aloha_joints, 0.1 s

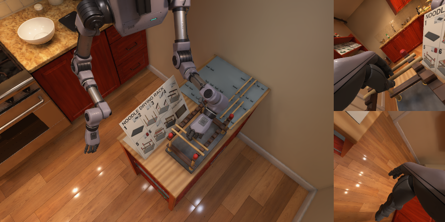R joints -17 23 97 -5 -69 0, 300 -495 46, -40 -46 -79, 91 -8 -41, 96, tips 15 -12 123, 26 105 124, 5 106 125, -16 106 122, -40 102 103. L joints 35 -15 71 38 -80 -64, 615 -17 224, 12 -31 -94, -29 90 -34, 9, tips 15 -35 124, 21 -59 125, 5 -58 126, -12 -42 56, -28 -39 51. Torso joints 692. Base. Camera 933 -335 1204, -44 25 -86, 48 88 0
[0.606, -0.255, 1.248, 0.666, -1.402, -1.116, 0.09, 0.015, -0.035, 0.124, 0.021, -0.059, 0.125, 0.005, -0.058, 0.126, -0.012, -0.042, 0.056, -0.028, -0.039, 0.051, -0.297, 0.402, 1.700, -0.091, -1.203, 0.005, 1.00, 0.015, -0.012, 0.123, 0.026, 0.105, 0.124, 0.005, 0.106, 0.125, -0.016, 0.106, 0.122, -0.040, 0.102, 0.103, 0.692, 0.000, 0.000, 0.000]

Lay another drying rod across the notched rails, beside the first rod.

[0.606, -0.255, 1.247, 0.666, -1.402, -1.116, 0.08, 0.014, -0.035, 0.124, 0.021, -0.059, 0.125, 0.005, -0.059, 0.126, -0.012, -0.042, 0.057, -0.027, -0.039, 0.052, -0.297, 0.402, 1.700, -0.091, -1.203, 0.005, 1.00, 0.015, -0.012, 0.123, 0.026, 0.105, 0.124, 0.005, 0.106, 0.125, -0.016, 0.106, 0.122, -0.040, 0.102, 0.103, 0.692, 0.000, 0.000, 0.000]
